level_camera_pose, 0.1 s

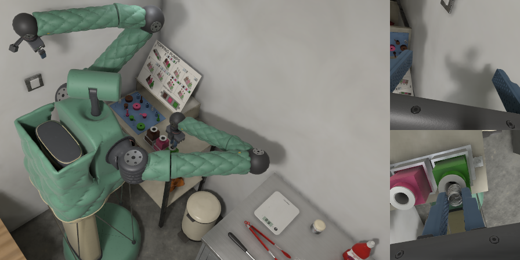R 107 1555 1180, 0 100 0, 69 0 -72, 19. L -548 964 1191, -19 83 53, -68 -50 54, 110. Base. Camera 1713, 11 76 64, 99 -15 0
R527889545500600500569500428019 L363741548481583553432450554110 B500500500

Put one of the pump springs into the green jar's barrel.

R526888545500600500569500428017
